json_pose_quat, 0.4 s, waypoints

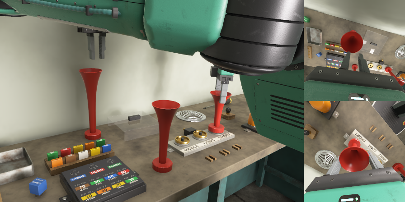R 476 -210 159, 0 0 -100, -80 60 0, 75. L 676 193 304, 0 0 -100, 11 -99 0, 25. Base. Camera -103 508 412, 78 -55 -30, -56 -83 4
{"right": {"position": [0.476, -0.210, 0.159], "rotation": [0.000, -0.445, 0.895, -0.001], "gripper": 0.075}, "left": {"position": [0.676, 0.193, 0.304], "rotation": [0.002, 0.999, 0.053, 0.002], "gripper": 0.025}, "base": [0.000, 0.000, 0.000]}

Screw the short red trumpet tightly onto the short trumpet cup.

{"right": {"position": [0.475, -0.212, 0.159], "rotation": [0.005, -0.015, 1.000, -0.004], "gripper": 0.072}, "left": {"position": [0.675, 0.192, 0.304], "gripper": 0.026}, "base": [0.000, 0.000, -0.001]}
